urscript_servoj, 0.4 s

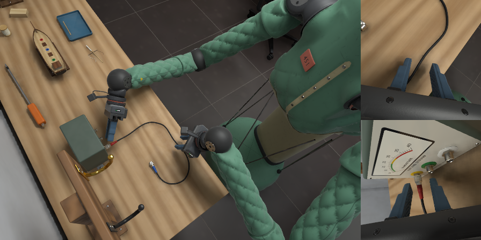R joints 29 18 -23 100 -117 69 29, 836 -27 50, 35 78 -52, 22 -61 -76, 32. L joints 28 36 -47 135 -142 89 24, 579 48 36, 39 -36 -85, -68 -73 0, 34. Torso joints 622. Camera 764 326 897, -22 -39 -90, -96 26 12
servoj([0.5015, 0.3089, -0.4055, 1.7522, -2.0459, 1.2051, 0.5042]) # right
rq_move(181) # right
servoj([0.4944, 0.6232, -0.8122, 2.3510, -2.4788, 1.5512, 0.4151]) # left
rq_move(176) # left
set_torso([0.622])

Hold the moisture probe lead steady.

servoj([0.5035, 0.2975, -0.4142, 1.7412, -2.0541, 1.1940, 0.5015]) # right
servoj([0.4851, 0.6255, -0.8168, 2.3384, -2.4873, 1.5329, 0.4072]) # left
rq_move(193) # left
